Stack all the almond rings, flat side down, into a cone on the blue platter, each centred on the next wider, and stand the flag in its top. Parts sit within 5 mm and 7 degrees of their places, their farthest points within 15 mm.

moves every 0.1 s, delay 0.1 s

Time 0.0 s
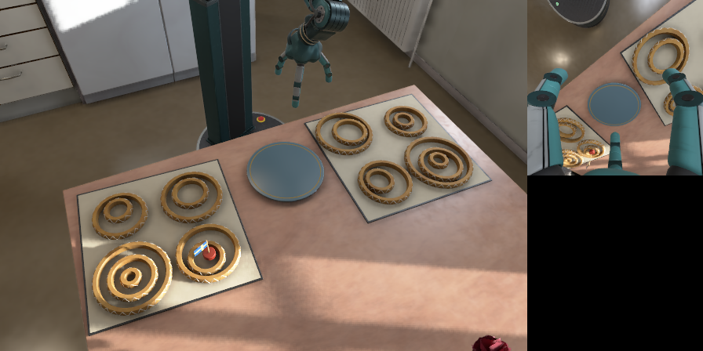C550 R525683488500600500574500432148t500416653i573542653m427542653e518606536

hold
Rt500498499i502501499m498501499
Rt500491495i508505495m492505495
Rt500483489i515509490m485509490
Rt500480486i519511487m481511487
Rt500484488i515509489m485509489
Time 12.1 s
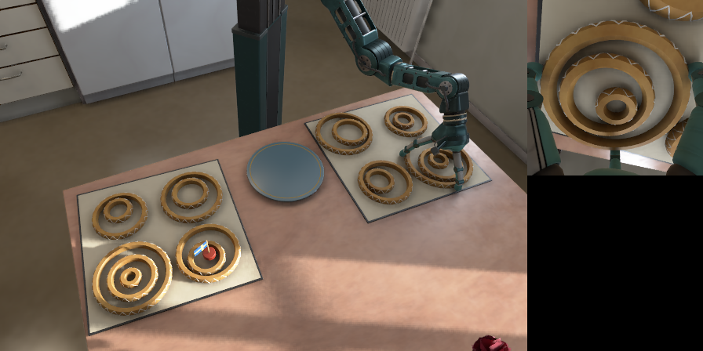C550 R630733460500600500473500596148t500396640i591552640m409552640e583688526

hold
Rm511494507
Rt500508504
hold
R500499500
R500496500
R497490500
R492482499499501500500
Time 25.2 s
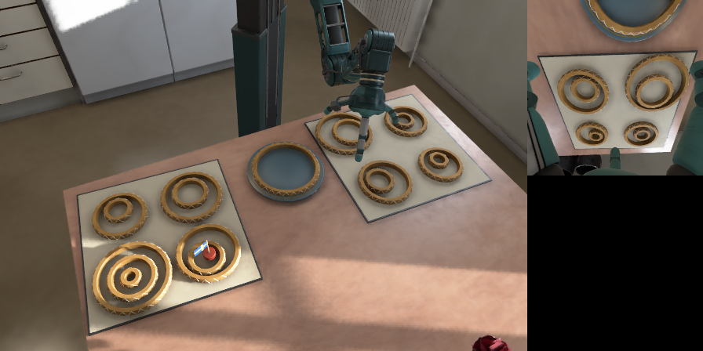C550 R566700458500600500517500599148t500392635i595555637m406555638e557692517

B490499554
B488499563
B486499571
R500500500 B485499578
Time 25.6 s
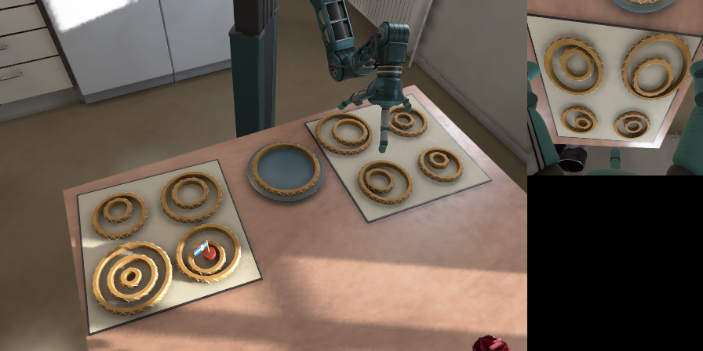C550 R580700467500600500502500600148t500392635i595555637m406555638e562693524

B484499583
R501499501 B484498587
B483498589
B483498589
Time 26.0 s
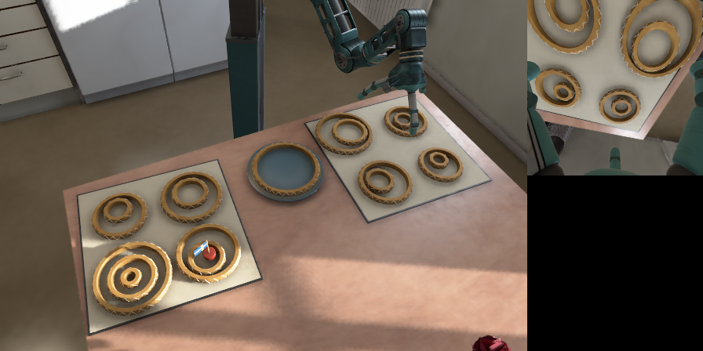C550 R598700485500600500480500598148t500392635i595555637m406555638e569692537

B483498585
B484498583
B485499578
B486499571
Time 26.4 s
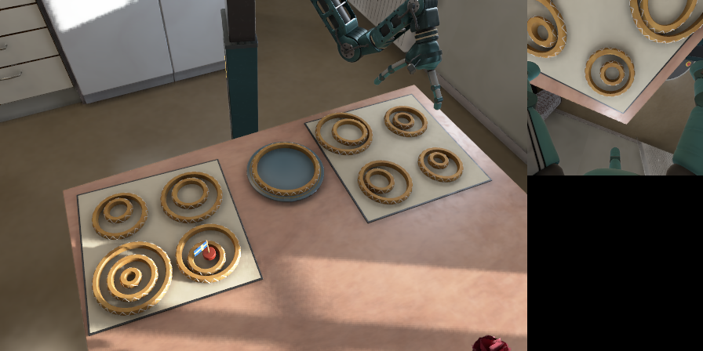C550 R613700509500600500457500590148t500392635i595555637m406555638e572692552

R500501499 B487499562
B489499554
B491499544
B493499533
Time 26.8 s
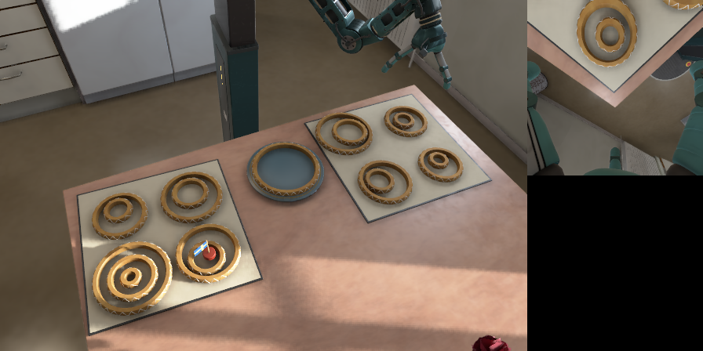C550 R621700528500600500441500581148t500392635i595555637m406555638e573693563

R500500499 B496499521
B498499509
R500500499 B496499501
B490499498
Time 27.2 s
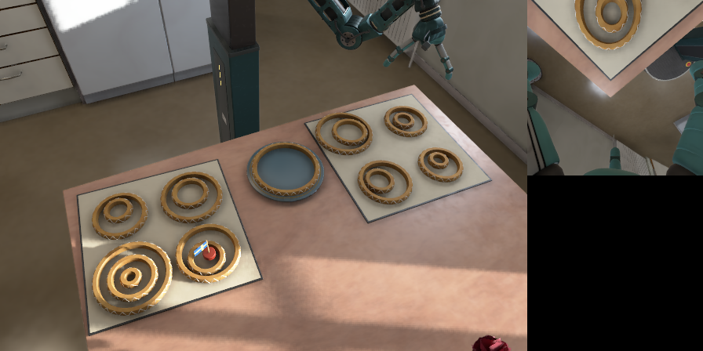C550 R623700536500600500436500577148t500392635i595555637m406555638e572693568

B482500499
B473499500
B465499501
B458499501
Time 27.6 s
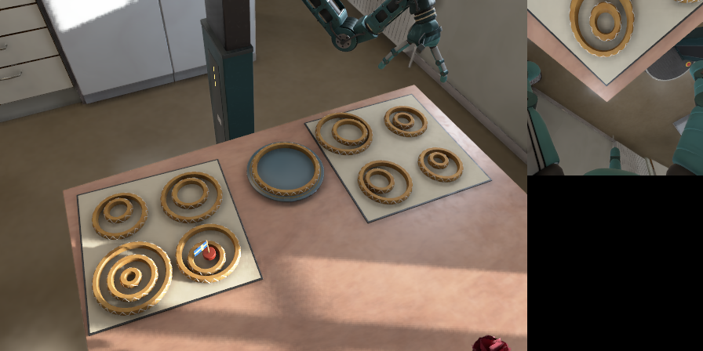C550 R617700533500600500436500577148t500392635i595555637m406555638e566693565

B451499499
B445499500
B440500499
B436500499
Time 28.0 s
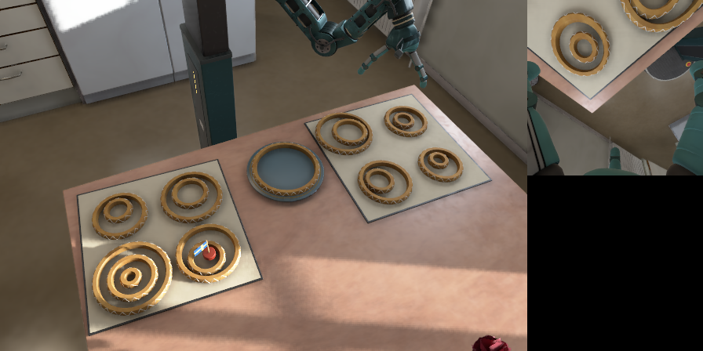C550 R598700525500600500436500577148t500392635i595555637m406555638e547693557

B433500500
B430499501
B428500500
B427500499
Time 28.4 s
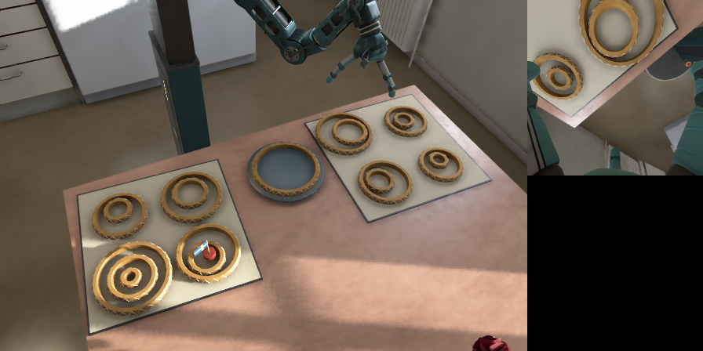C550 R572700513500600500436500577148t500392635i595555637m406555638e521693545

B428500499
B430500500
B433500500
B436500500
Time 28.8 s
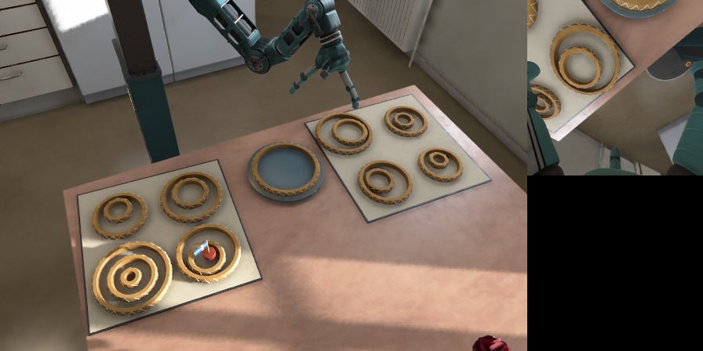C550 R544700500500600500436500577148t500392635i595555637m406555638e493693532

B440500500
B445500500
B451500500
B458500500
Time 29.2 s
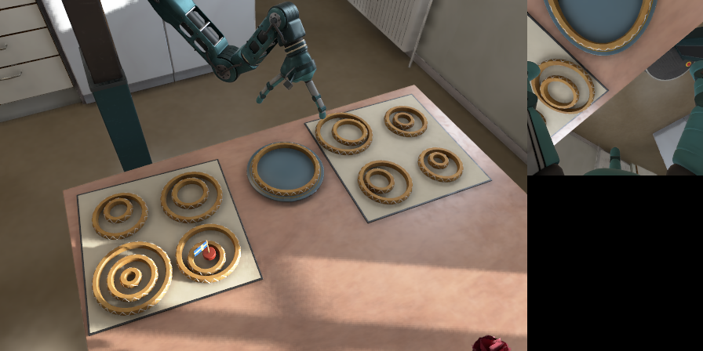C550 R520700490500600500436500577148t500392635i595555637m406555638e470693522

B466500500
B473500500
B481500500
B490500500
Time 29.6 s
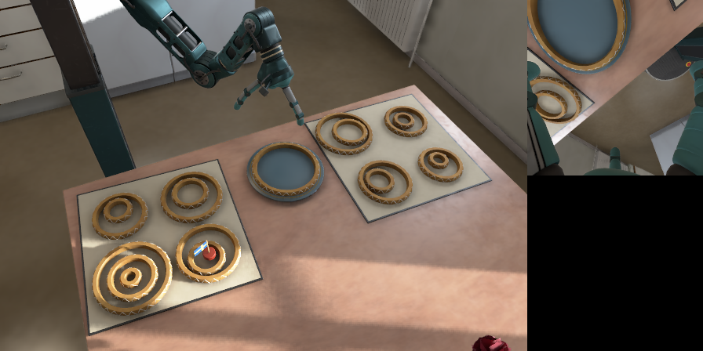C550 R506700483501600500436500577148t500392635i595555637m406555638e456693515

B497500499
B501500494
B502500485
B503500476
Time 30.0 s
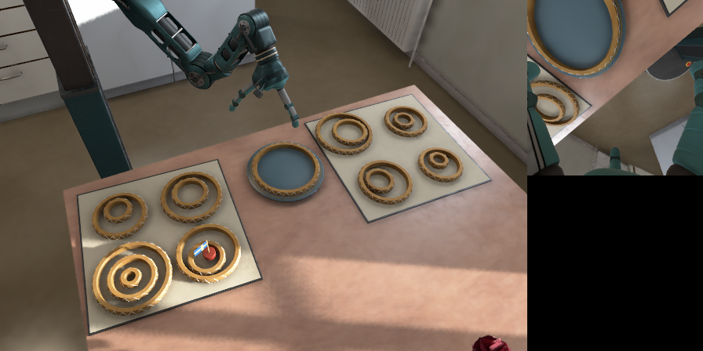C550 R504700482500600500436500577148t500392635i595555637m406555638e453693514

B504500467
R499499498500501500500 B504500460
B505499452
B506499446
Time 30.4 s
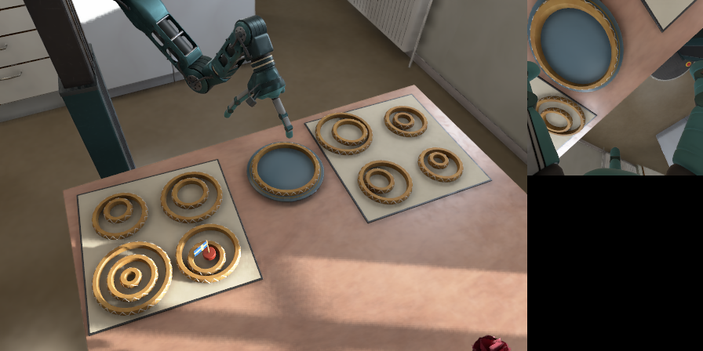C550 R500700471500600500444500583148t500392635i595555637m406555638e453692508

B507499440
B507499435
R499500499 B508499429
B509499425
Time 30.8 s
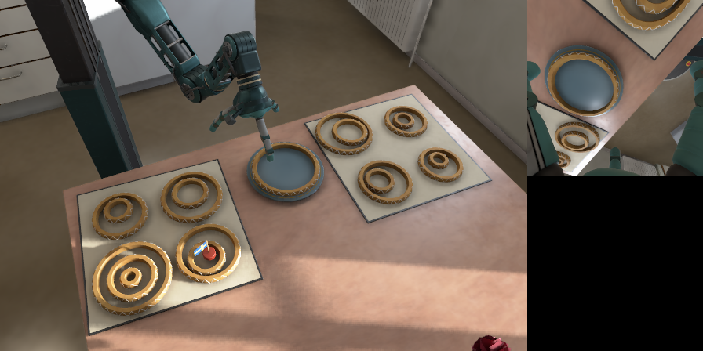C550 R490700452500600500460500591148t500392635i595555637m406555638e450692496

B509499421
B509499419
B509499417
B509499416
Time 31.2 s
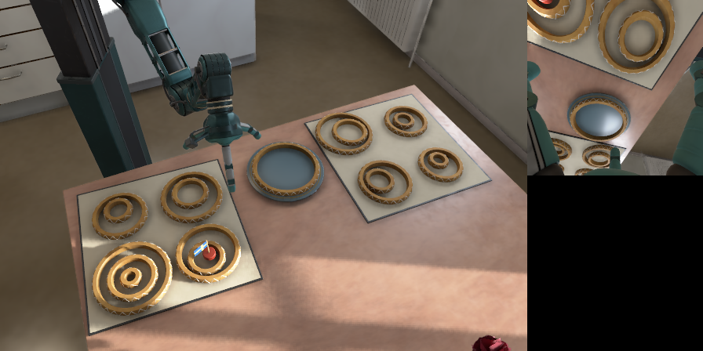C550 R472700429500600500482500598148t500392635i595555637m406555638e443692481

B509499416
B510499418
B509499419
B509499421
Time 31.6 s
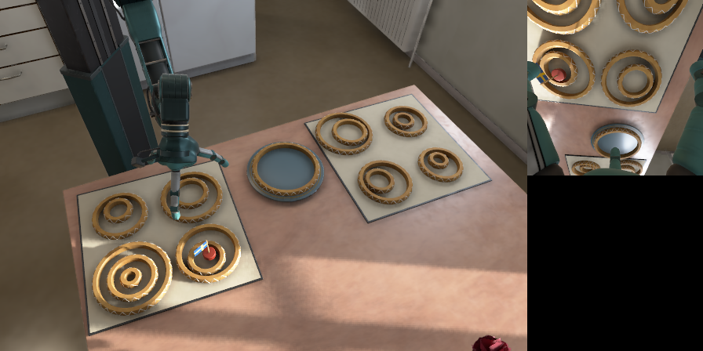C550 R448700410500600500507500600148t500392635i595555637m406555638e433692468

B508499425
B508499429
B507499434
B507499439
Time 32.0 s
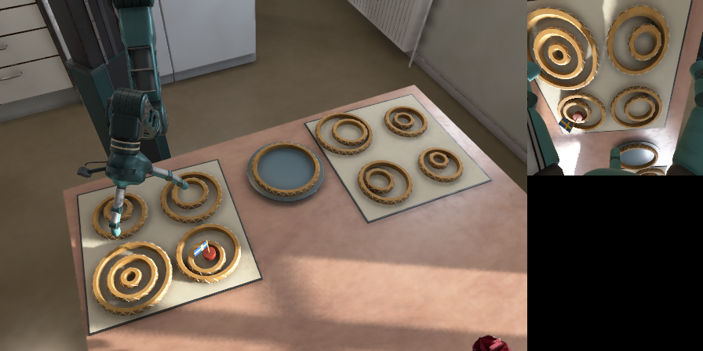C550 R422700399500600500529500596148t500392635i595555637m406555638e421692459

B506499446
B505499453
R501500501 B504499460
B503499467
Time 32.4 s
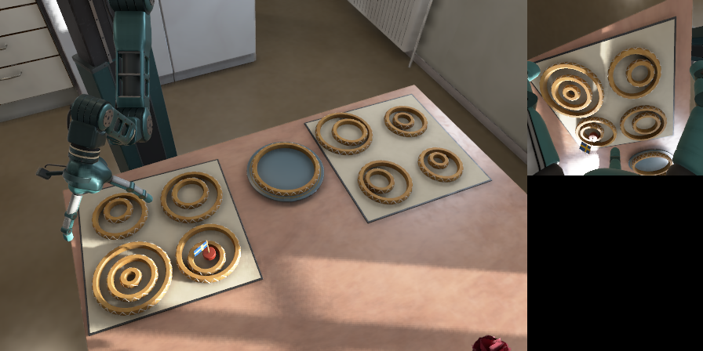C550 R402700395500600500544500590148t500392635i595555637m406555638e411692454

B502499476
R501500500 B502499484
hold
hold
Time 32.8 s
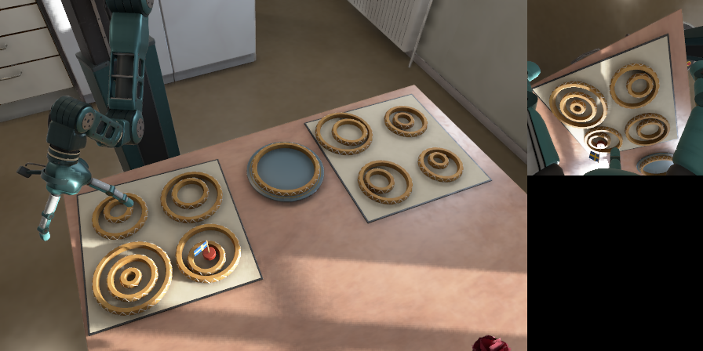C550 R393700394500600500551500586148t500392635i595555637m406555638e406692452

hold
hold
hold
R501500498500501500500 B500500500
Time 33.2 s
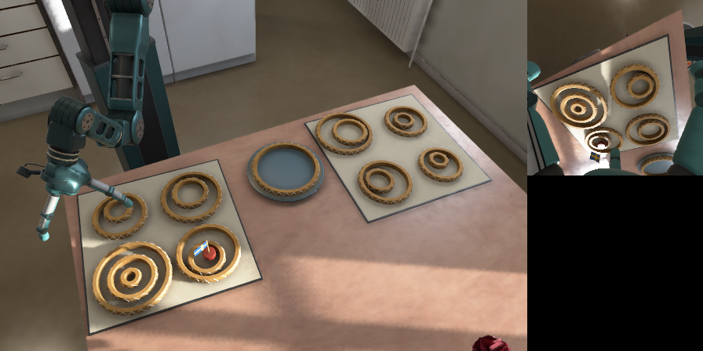C550 R393700394500600500551500586148t500392635i595555637m406555638e406692452

R504500495500502500500
R511502489500504500500
R518507481500506500500
R523517475500509500500
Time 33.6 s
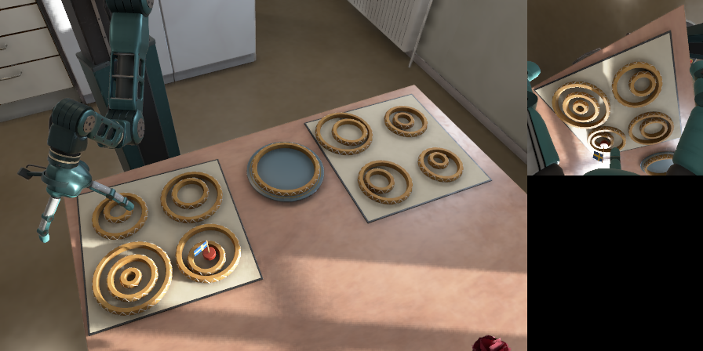C550 R395700392500600500554500584148t500392635i595555637m406555638e408691451

R526525471500511500500
R529529468500512500500
R530529467499512500500
R530527468499513500500
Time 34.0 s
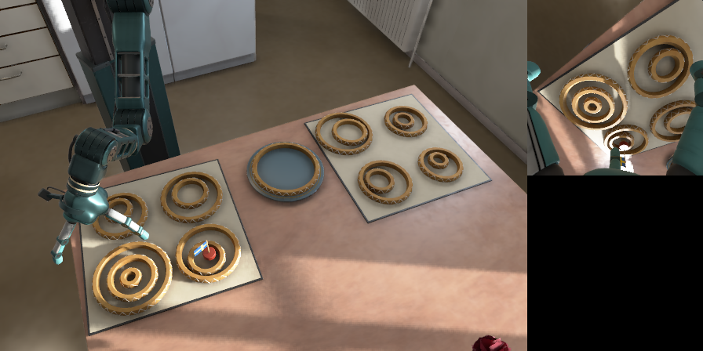C550 R406710380500600501566499575148t500392635i595555637m406555638e415688448

R528525469499513500500
R524521473499511500500
R519516479499508500500
R511509488499505500500
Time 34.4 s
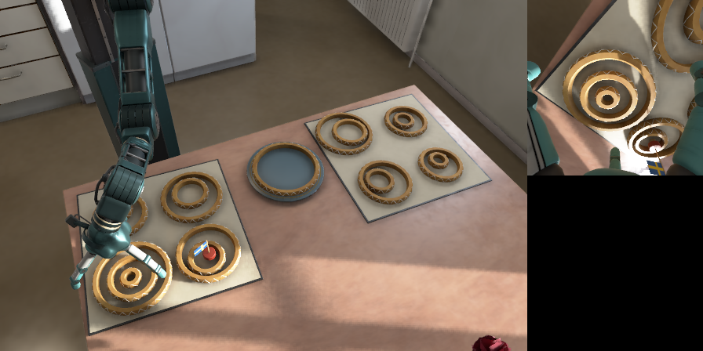C550 R418721367500600501578500562148t500392635i595555637m406555638e422678441

R505503495
R502501499499501500500
hold
R500500500
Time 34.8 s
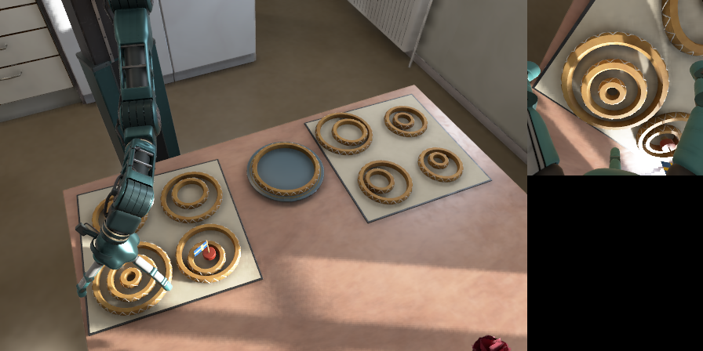C550 R421723364500600500581500558148t500392635i595555637m406555638e424673439

hold
R499501500
R499505500
R500511500
R500518500
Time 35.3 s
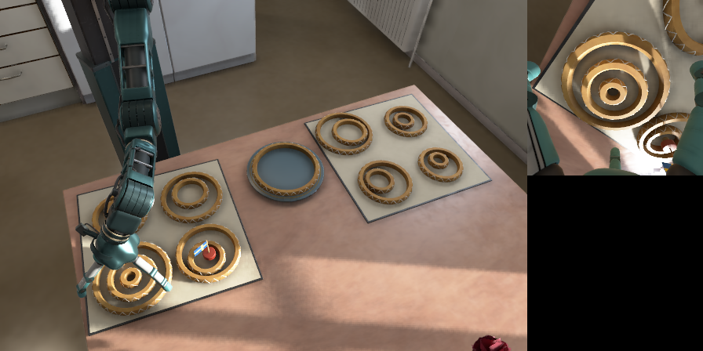C550 R421724364500600500581500558148t500392635i595555637m406555638e424673439

R500521500
R500517500
R500510500
hold
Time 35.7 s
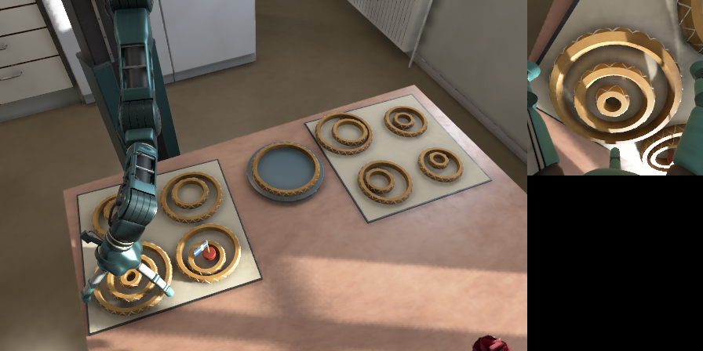C550 R421732364500600500581500558148t500392635i595555637m406555638e424673439

hold
hold
R500500500t500506505i495497503m505497503
hold
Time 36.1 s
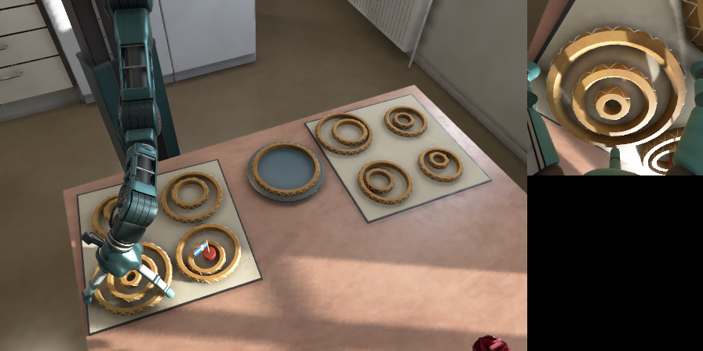C550 R421733364500600500581500558148t500392636i594555637m406554638e424673439

hold
Rt500504503i496497503m504498502
Rt500504503i496498503m504498503
Ri496498503m504498503
Rt500499499i501501499m505497504
Rt500501500i499500500m503498502
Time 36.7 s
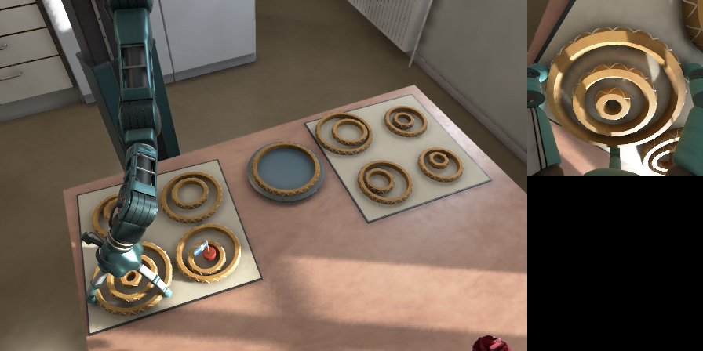C550 R421733364500600500581500558148t500399642i588551642m413550642e424673439

Rt500505502i494497503m507496504
Rt500509504i489494506m512493506
Rt500509505i489493507m513492507
Rt500508504
Ri490494506m512493506
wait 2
R500498500
R500493500
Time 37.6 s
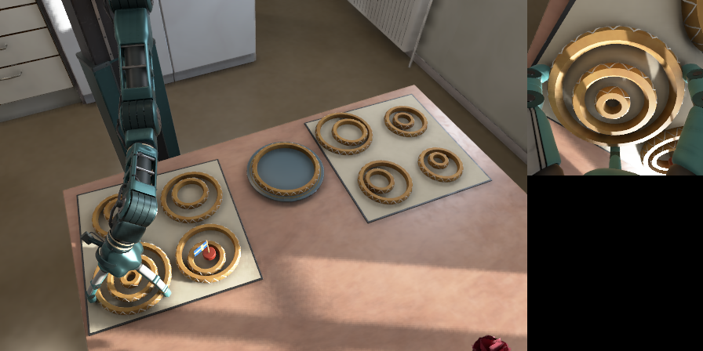C550 R421732364500600500581500558148t500402643i587550642m415549643e424673439

R502481501
R505470504500499500500
R511459510500498500500
R517454515500496500500
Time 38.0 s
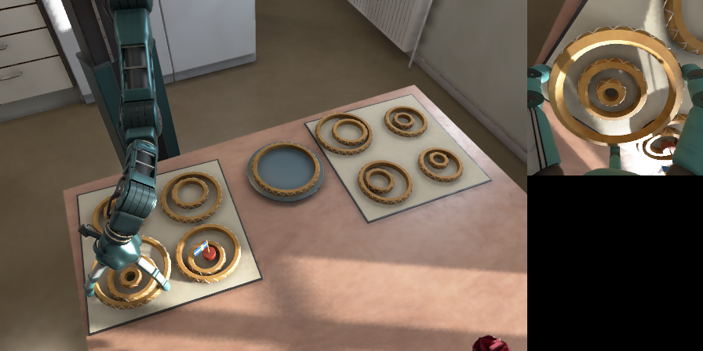C550 R422723365500600500581500559148t500402643i586550642m415549644e425674440

R524457521500494500500
R530464527501493500500
R536474532501492500500
R540482534501491500500t500505503i491495505m512493506
